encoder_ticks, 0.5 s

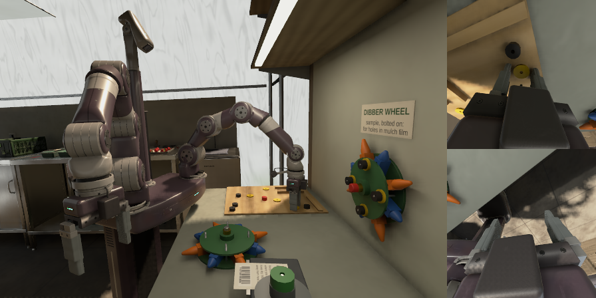R joints 52 -18 41 109 0 49 -52, 230 -401 147, 1 0 -100, 0 -100 0, 94. L joints 8 37 22 78 0 44 -15, 517 256 21, 0 0 -100, -12 -99 0, 44. Torso joints 614. Base. Camera 634 -662 403, -43 89 -15, 90 43 -4
2636,1840,2509,3286,2051,2600,1458,94,2143,2471,2294,2931,2045,2545,1876,44,614,0,0,2048

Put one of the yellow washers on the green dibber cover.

2636,1840,2509,3285,2050,2600,1458,94,2143,2472,2293,2930,2045,2547,1876,0,614,0,0,2048
